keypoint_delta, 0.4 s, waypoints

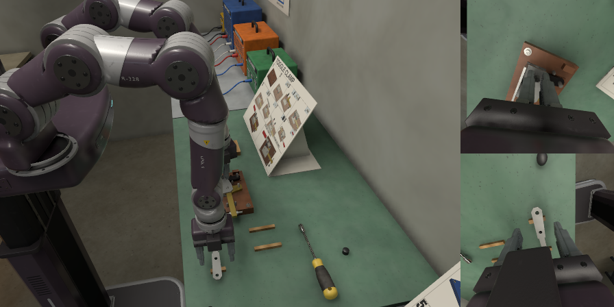R -73 699 520, 1 100 0, -99 1 -12, 63. L -65 702 835, 0 100 0, 92 0 38, 15. Base. Camera 758, -3 59 80, 100 6 0

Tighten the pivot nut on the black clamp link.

R500500500 L501500501474500519524499478 B500500500
